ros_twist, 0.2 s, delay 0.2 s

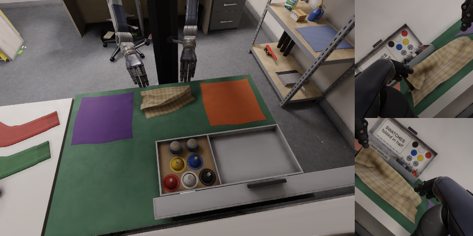R 293 -141 32, 55 15 -82, 79 22 57, 96, tips 15 -12 123, 21 106 124, 4 106 125, -12 107 122, -28 103 103. L 291 55 33, 56 -14 -82, -79 20 -58, 96, tips 15 12 123, 21 -106 124, 4 -107 125, -13 -106 122, -28 -103 103. Base. Camera 904 -60 638, -53 7 -84, 14 99 -1

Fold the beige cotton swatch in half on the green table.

right_twist: {linear: {x: -0.010, y: -0.009, z: -0.062}, angular: {x: 0.00, y: 0.00, z: 0.04}}
right_gripper: {position: 0.096}
right_thumb: {thumb_x: 0.000, thumb_y: 0.000, thumb_z: 0.000}
right_index: {index_x: 0.000, index_y: 0.000, index_z: 0.000}
right_middle: {middle_x: 0.000, middle_y: 0.000, middle_z: 0.000}
right_ring: {ring_x: 0.000, ring_y: 0.000, ring_z: 0.000}
right_little: {little_x: 0.000, little_y: 0.000, little_z: 0.000}
left_twist: {linear: {x: -0.009, y: 0.008, z: -0.060}, angular: {x: 0.00, y: -0.01, z: 0.04}}
left_gripper: {position: 0.096}
left_thumb: {thumb_x: 0.000, thumb_y: 0.000, thumb_z: 0.000}
left_index: {index_x: 0.000, index_y: 0.000, index_z: 0.000}
left_middle: {middle_x: 0.000, middle_y: 0.000, middle_z: 0.000}
left_ring: {ring_x: 0.000, ring_y: 0.000, ring_z: 0.000}
left_little: {little_x: 0.000, little_y: 0.000, little_z: 0.000}
cmd_vel: {linear: {x: 0.000, y: 0.000}, angular: {z: 0.00}}
